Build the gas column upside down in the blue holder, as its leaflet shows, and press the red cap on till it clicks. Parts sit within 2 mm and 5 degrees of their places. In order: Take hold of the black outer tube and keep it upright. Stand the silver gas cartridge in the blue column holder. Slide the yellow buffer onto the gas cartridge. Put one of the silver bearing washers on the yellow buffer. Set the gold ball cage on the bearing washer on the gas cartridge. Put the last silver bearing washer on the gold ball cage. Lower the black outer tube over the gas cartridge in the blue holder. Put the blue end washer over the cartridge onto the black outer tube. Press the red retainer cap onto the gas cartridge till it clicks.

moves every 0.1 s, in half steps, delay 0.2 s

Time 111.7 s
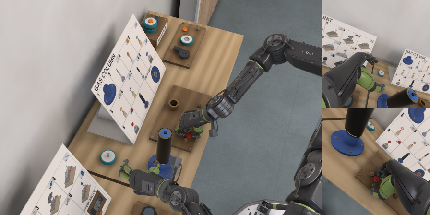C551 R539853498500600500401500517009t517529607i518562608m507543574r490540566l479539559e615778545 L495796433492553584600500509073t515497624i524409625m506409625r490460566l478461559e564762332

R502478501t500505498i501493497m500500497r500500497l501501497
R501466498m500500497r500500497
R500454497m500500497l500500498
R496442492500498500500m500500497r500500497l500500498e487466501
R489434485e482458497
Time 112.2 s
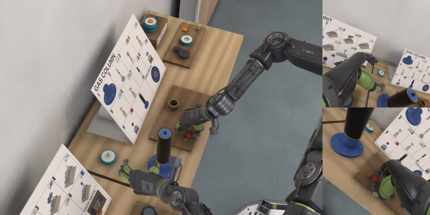C551 R539849498500600500401500517008t518530606i518562608m507543569r490540562l479540555e615776546 L495796433492553584600500509073t515497624i523409625m506409625r490460566l478461559e564762332

R483422475500496500500m500500497r500501497l500501498e475458489
R480412470500494500500e472456484
R476406465500494500500e470452480
R473402463500494500500m500501498r499501498l500501498e469444478
R472406460500494500500
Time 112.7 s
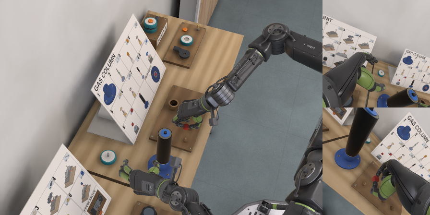C551 R535830493500600500401500514008t518530607i518562608m507543565r491541558l479540553e611765545 L495796433492553584600500509073t515497624i523409625m506409625r490460566l478461559e564762332

R469406458500496500500
R465410452500496500500
R462418447500494500500m500501499r500502500
R458430442500494500500
R457444441502494501500e464470434
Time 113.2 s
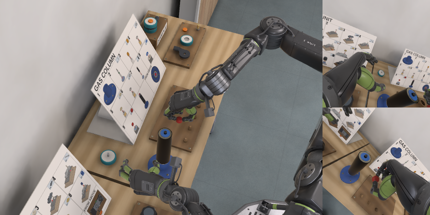C551 R525804482500600500400500509008t518530607i518562608m507544563r490542556l478541551e602752537 L495796433492553584600500509073t515497624i524409625m506409625r490460566l478461559e565762331

R465468452e471480442
R476490468499498502500e481494459
R491504486e491504481
R500508497e498510496
R503508502e498510499
